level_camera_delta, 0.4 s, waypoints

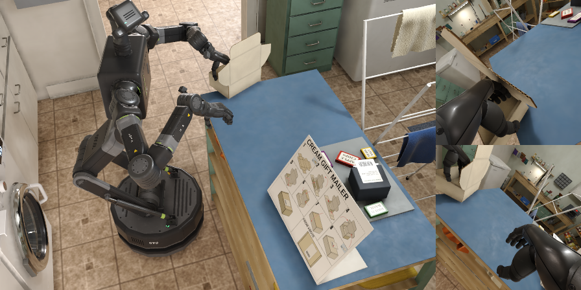R -50 1248 1291, 6 99 8, 86 -10 49, 53, tips 15 13 125, 21 81 125, 4 81 125, -12 81 121, -28 84 109. L -27 1296 1646, 0 99 -14, -98 -3 -22, 54, tips 15 -13 124, 21 -81 126, 4 -82 125, -13 -81 121, -27 -84 109. Base. Camera 1412, -3 73 68, 100 4 0

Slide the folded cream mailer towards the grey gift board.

R500500500500500500501t500500500i500500500m500500500r500500500l500500500 L508513494493481500499t500500500m500500500r500500500l500500500 B500500500
